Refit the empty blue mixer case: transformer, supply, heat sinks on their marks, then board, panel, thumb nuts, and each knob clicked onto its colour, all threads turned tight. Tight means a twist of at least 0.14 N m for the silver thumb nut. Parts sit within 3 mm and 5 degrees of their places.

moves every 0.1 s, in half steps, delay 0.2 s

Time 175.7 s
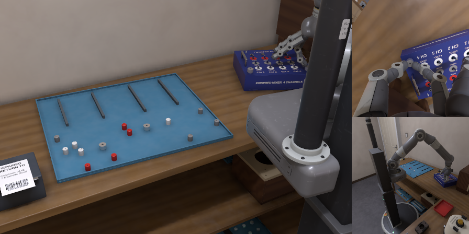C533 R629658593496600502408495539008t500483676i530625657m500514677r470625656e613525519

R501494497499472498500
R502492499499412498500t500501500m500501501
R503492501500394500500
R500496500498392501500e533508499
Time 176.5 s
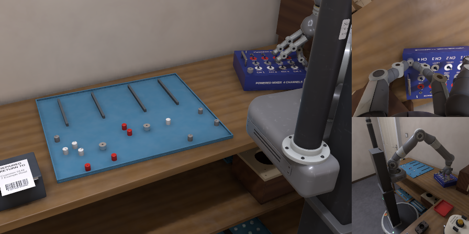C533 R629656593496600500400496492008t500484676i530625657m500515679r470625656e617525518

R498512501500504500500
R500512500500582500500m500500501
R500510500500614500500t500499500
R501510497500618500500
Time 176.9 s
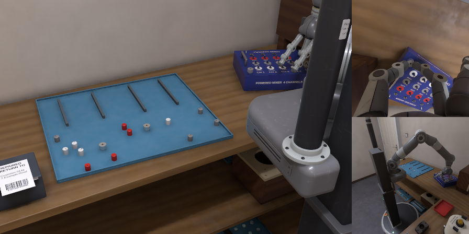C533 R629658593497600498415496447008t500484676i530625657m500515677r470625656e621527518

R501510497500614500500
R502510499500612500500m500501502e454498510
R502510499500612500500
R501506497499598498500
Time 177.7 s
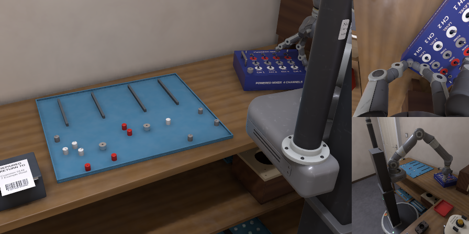C533 R629657593497600503433496574008t500483676i530625657m500514678r470625656e607524519

R498500501500390500500t500500499m500500499
R501500502500390500500m500499499
R501504502500390500500
R498514501500392500500
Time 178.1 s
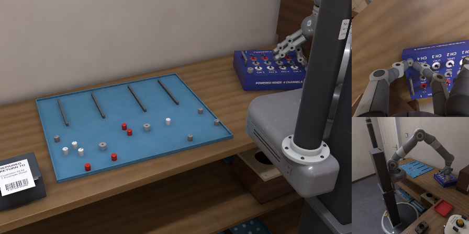C533 R629657592496600500400496502009t500484676i530625657m500515679r470625656e616525518

R499516503500458500500
R500510500500552500500
R499510498500604500500
R500510500500616500500e457494508
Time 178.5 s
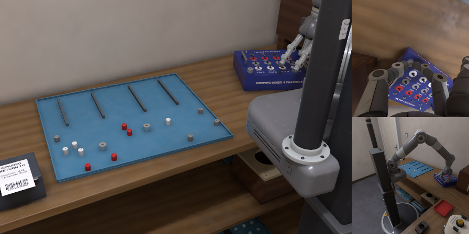C533 R629658593497600498419496441008t500484675i530625657m500515678r470625656e622527518

R502510499500616500500t500500501
R502510499500614500500
R501508497500614500500m500500501
R499508498499612498500
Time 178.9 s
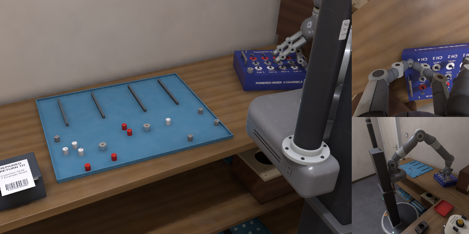C533 R629658593496600501402496519008t500483675i530625657m500515677r470625656e614525519

R500502500
R502494499500472500500t500499501m500499502
R503490501500412500500
R503492501500394500500m500499500
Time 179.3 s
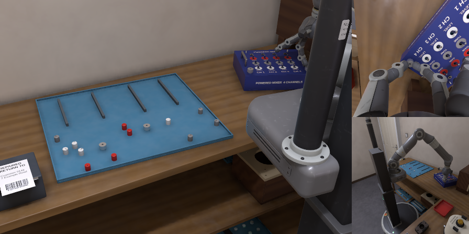C533 R629658592498600503437496577008t500483676i530625657m500515678r470625656e606524519

R498498501500392500500t500500499m500500499
R499500503500392500500t500501499
R501502502498390501500
R501510502498388501500
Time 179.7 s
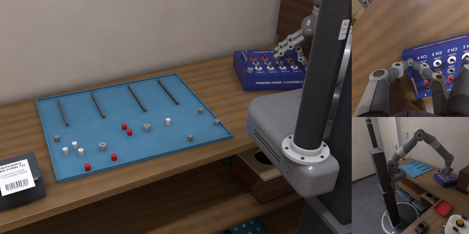C533 R629656592496600501401496513008t500483677i530625657m500514679r470625656e615524518

R499516503500416500500
R500512500500506500500e493504507
R501510497500584500500
R499510498500612500500
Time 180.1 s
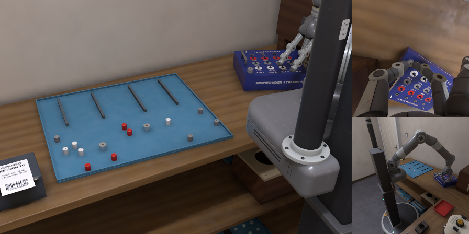C533 R629658593497600497421496439008t500483676i530625657m500515678r470625656e622527518

R500510500500616500500
R502510499500616500500
R501510497499614498500
R499508498499614498500
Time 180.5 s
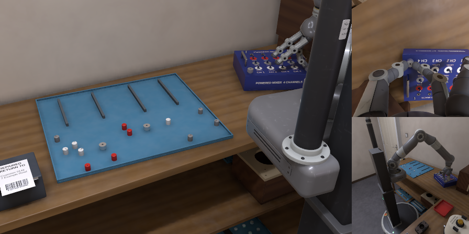C533 R629658593495600500400495508008t500483676i530625657m500514677r470625656e616526519

R500506500500596500500m500501502
R502498499500518500500
R502492499499436498500m500502502
R501492502500400500500
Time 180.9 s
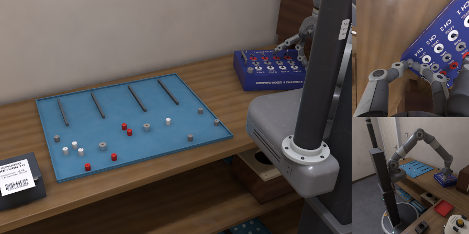C533 R629658593497600503437495577008t500483676i530625657m500514677r470625656e607524519

R501494502500392500500e533504495
R501498502500390500500m500499499
R498500501500390500500
R500506500500390500500
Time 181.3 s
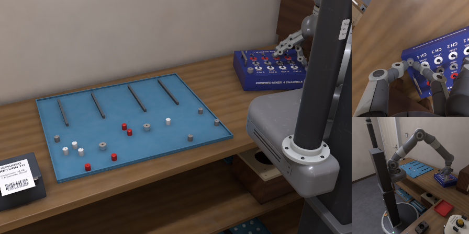C533 R629656592496600501403496523009t500483676i530625657m500516679r470625656e614525518

R501514502500392500500
R499514503500458500500
R500510500500552500500
R501510497500604500500
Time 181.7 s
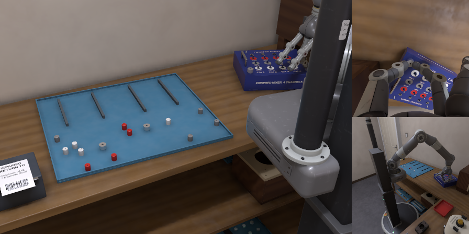C533 R629658593497600497419496442008t500483676i530625657m500514678r470625656e621527518

R499510498500616500500
R499510498500616500500e457492508
R501510497500614500500e454494507
R501508497500612500500
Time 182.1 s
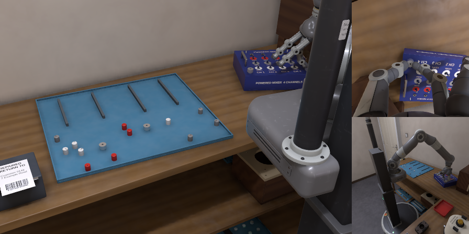C533 R629658593496600500400496497008t500483676i530625657m500514677r470625656e617526518

R501506497500612500500
R499506498500588500500
R500506500499542498500m500500501
R500506500499512498500
